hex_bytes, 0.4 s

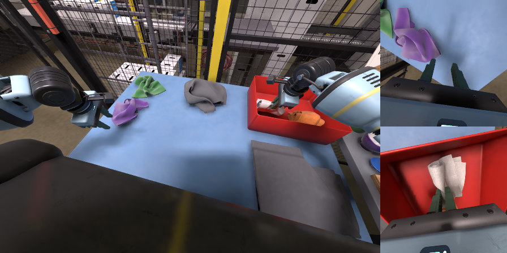R 385 416 418, 7 95 29, 22 -30 93, 9. L -326 393 307, 1 97 26, 2 26 -97, 39. Base. Head 14 54. Camera 500, 0 81 58, 100 0 0

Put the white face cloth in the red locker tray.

7F16EA8D0A39812806F23800800800800800800A5E800800800800800
